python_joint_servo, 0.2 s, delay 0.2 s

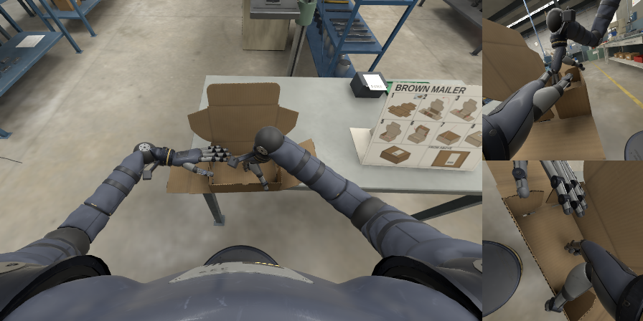R joints 31 19 -52 107 32 -98 28, 409 -52 841, -37 -21 -91, 79 45 -42, 96, tips 15 -18 119, 21 112 121, 4 113 122, -12 113 119, -28 110 99. L joints 16 33 -28 82 110 -72 -69, 425 115 835, -24 -58 -78, -28 81 -52, 48, tips 69 -88 87, 34 -146 93, 5 -156 99, -23 -148 94, -50 -125 80. Torso joints 744. Base. Head 0 59. Camera 115 0 1440, 52 0 -85, 0 -100 0
right.servo_j([0.534, 0.335, -0.910, 1.863, 0.550, -1.716, 0.481])
right.gripper.move(0.096)
right.move_thumb(0.015, -0.018, 0.119)
right.move_index(0.021, 0.112, 0.121)
right.move_middle(0.004, 0.113, 0.122)
right.move_ring(-0.012, 0.113, 0.119)
right.move_little(-0.028, 0.110, 0.099)
left.servo_j([0.283, 0.581, -0.491, 1.425, 1.920, -1.261, -1.210])
left.gripper.move(0.048)
left.move_thumb(0.069, -0.088, 0.087)
left.move_index(0.034, -0.146, 0.093)
left.move_middle(0.005, -0.156, 0.099)
left.move_ring(-0.023, -0.148, 0.094)
left.move_little(-0.050, -0.125, 0.080)
torso.move(0.744)
base.move(0.000, 0.000, 0.000)
head.move(0.001, 1.023)

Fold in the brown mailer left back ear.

right.servo_j([0.537, 0.327, -0.913, 1.828, 0.567, -1.719, 0.467])
right.move_thumb(0.014, -0.017, 0.120)
right.move_middle(0.006, 0.126, 0.118)
right.move_little(-0.029, 0.110, 0.098)
left.servo_j([0.223, 0.588, -0.481, 1.466, 1.903, -1.227, -1.254])
left.move_thumb(0.069, -0.088, 0.086)
left.move_index(0.034, -0.145, 0.094)
left.move_middle(0.005, -0.157, 0.098)
left.move_little(-0.049, -0.123, 0.082)
head.move(0.000, 1.023)
